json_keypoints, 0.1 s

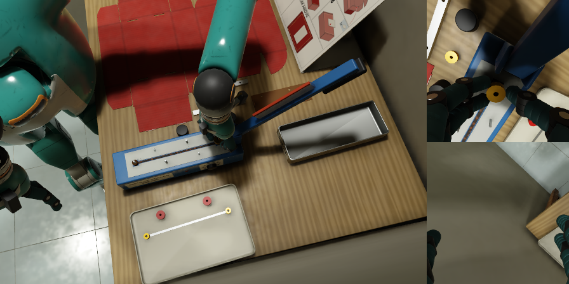R 391 -91 285, 20 -43 -88, -27 84 -48, 126, tips 0 -75 146, 12 74 147, -12 74 147. L 406 318 99, 1 0 -100, 100 6 1, 17, tips 0 17 145, 12 -16 146, -12 -17 147. Base. Camera 643 172 829, -30 17 -94, 58 81 -5
{"right": {"points": [366.8, -38.6, 390.3, 411.3, -151.7, 319.8, 371.4, -29.6, 250.1], "thumb": [0.0, -74.9, 145.6], "index": [11.5, 73.6, 146.7], "middle": [-11.5, 73.6, 146.7]}, "left": {"points": [405.1, 317.5, 218.8, 424.8, 318.7, 99.0, 388.1, 316.4, 98.6], "thumb": [0.0, 17.5, 145.5], "index": [11.5, -16.2, 146.2], "middle": [-11.5, -16.7, 146.7]}, "base": [0.0, 0.0, 0.000]}

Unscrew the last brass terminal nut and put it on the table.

{"right": {"points": [366.8, -38.7, 390.2, 411.4, -151.7, 319.6, 371.5, -29.6, 250.0]}, "left": {"points": [404.0, 315.3, 218.8, 424.9, 307.6, 99.1, 387.2, 323.2, 98.5], "thumb": [0.0, 19.3, 145.6], "index": [11.5, -18.8, 146.4], "middle": [-11.5, -18.1, 146.8]}, "base": [-0.1, 0.0, 0.000]}
